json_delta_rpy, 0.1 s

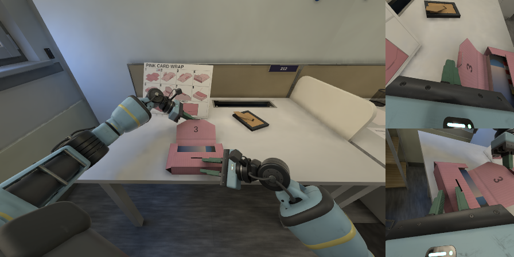R 507 112 793, 4 91 -42, 87 18 47, 27. L 723 257 817, 38 -72 -57, -90 -44 -4, 0. Base. Camera 234 36 1179, 72 33 -61, 41 -91 0

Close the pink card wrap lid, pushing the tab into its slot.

{"right": {"grip": 0.24}, "left": {"position": {"x": -8.3, "y": -3.7, "z": 9.7}}}
